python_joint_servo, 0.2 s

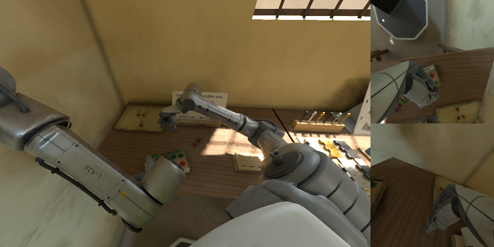R joints 26 52 -20 116 70 -73 9, 590 -261 872, -13 16 -98, 78 63 0, 3, tips 17 36 123, 18 66 124, 7 45 78, -11 43 71. L joints 108 10 -108 136 49 -85 -29, 434 -102 932, 96 -13 -26, 26 -2 96, 2, tips 17 -39 134, 25 -56 136, 6 -58 135, -12 -47 60. Torso joints 683. Base. Head -34 43. Camera 123 -50 1387, 60 -41 -68, -57 -82 0
right.servo_j([0.446, 0.907, -0.344, 2.030, 1.222, -1.280, 0.152])
right.gripper.move(0.003)
right.move_thumb(0.017, 0.036, 0.123)
right.move_index(0.018, 0.066, 0.124)
right.move_middle(0.007, 0.045, 0.078)
right.move_ring(-0.011, 0.043, 0.071)
left.servo_j([1.876, 0.175, -1.885, 2.373, 0.848, -1.490, -0.515])
left.gripper.move(0.002)
left.move_thumb(0.017, -0.039, 0.134)
left.move_index(0.025, -0.056, 0.136)
left.move_middle(0.006, -0.058, 0.135)
left.move_ring(-0.012, -0.047, 0.060)
torso.move(0.683)
base.move(0.000, 0.000, 0.000)
head.move(-0.601, 0.750)

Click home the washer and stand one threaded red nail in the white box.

right.servo_j([0.621, 0.823, -0.433, 1.825, 1.301, -1.303, -0.033])
right.gripper.move(0.004)
right.move_middle(0.007, 0.046, 0.079)
left.servo_j([1.868, 0.170, -1.896, 2.368, 0.835, -1.490, -0.510])
left.gripper.move(0.000)
left.move_thumb(0.015, -0.061, 0.126)
left.move_index(0.022, -0.044, 0.131)
left.move_middle(0.006, -0.051, 0.131)
left.move_ring(-0.012, -0.046, 0.060)
